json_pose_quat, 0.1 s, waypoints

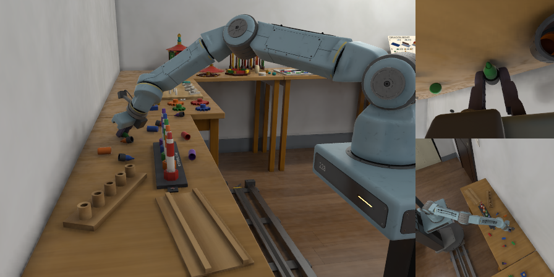R 679 -481 17, 47 -38 -80, 64 77 1, 20. Base. Camera 589 703 361, -15 -94 -30, -99 16 0
{"arm": {"position": [0.679, -0.481, 0.017], "rotation": [0.300, 0.325, 0.891, -0.105], "gripper": 0.020}, "base": [0.000, 0.000, 0.000]}

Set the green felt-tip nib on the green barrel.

{"arm": {"position": [0.678, -0.481, 0.027], "rotation": [0.299, 0.326, 0.891, -0.104], "gripper": 0.000}}
